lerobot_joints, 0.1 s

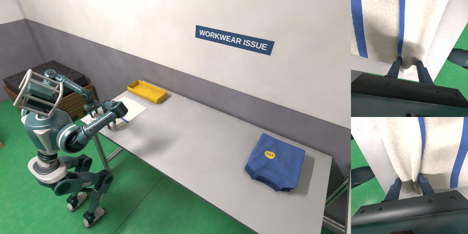R joints 119 28 -123 116 107 -64 -14, 382 -105 820, -2 -1 -100, 100 -1 -2, 46. L joints 116 33 -121 117 103 -67 -15, 389 120 820, 0 0 -100, -100 0 0, 41. Torso joints 258. Base. Camera -273 -1182 1923, 62 43 -66, 58 -82 0
{"right_j1.pos": 118.5, "right_j2.pos": 28.2, "right_j3.pos": -123.5, "right_j4.pos": 115.6, "right_j5.pos": 107.4, "right_j6.pos": -64.3, "right_j7.pos": -13.8, "right_grip.pos": 42, "left_j1.pos": 115.8, "left_j2.pos": 33.1, "left_j3.pos": -120.7, "left_j4.pos": 116.5, "left_j5.pos": 103.3, "left_j6.pos": -66.8, "left_j7.pos": -14.9, "left_grip.pos": 37, "t1.pos": 258.3, "forward.pos": 0.0, "left.pos": 0.0, "turn_left.pos": 0.0}

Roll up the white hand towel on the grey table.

{"right_j1.pos": 118.5, "right_j2.pos": 28.2, "right_j3.pos": -123.4, "right_j4.pos": 115.6, "right_j5.pos": 107.4, "right_j6.pos": -64.3, "right_j7.pos": -13.8, "right_grip.pos": 42, "left_j1.pos": 115.8, "left_j2.pos": 33.3, "left_j3.pos": -120.8, "left_j4.pos": 117.0, "left_j5.pos": 103.0, "left_j6.pos": -66.6, "left_j7.pos": -14.5, "left_grip.pos": 34, "t1.pos": 258.2, "forward.pos": 0.0, "left.pos": 0.0, "turn_left.pos": 0.0}
